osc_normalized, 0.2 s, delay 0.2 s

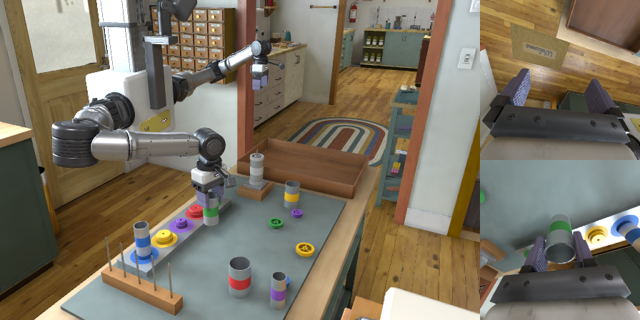R 470 -323 983, 1 -1 -100, -37 -93 0, 44. L 345 517 1136, 0 0 -100, 0 -100 0, 94. Base. Camera 878 -1160 1513, -32 86 -40, 93 36 0

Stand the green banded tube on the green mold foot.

[-0.133, 0.269, -0.004, 0.000, 0.000, 0.000, 0.16, 0.000, 0.000, 0.000, 0.000, 0.000, 0.000, -1.00, 0.000, 0.000, 0.000]
